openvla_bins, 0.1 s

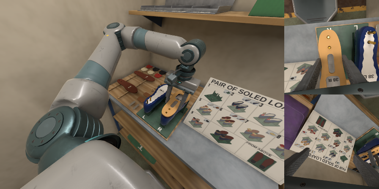R 406 89 128, 14 24 96, -97 -18 19, 128. L 162 48 492, 0 72 69, -77 -45 46, 60. Base. Camera 541, 0 -72 -69

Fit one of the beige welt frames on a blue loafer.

128 128 128 128 128 128 255 128 129 129 128 128 128 109 128 128 128
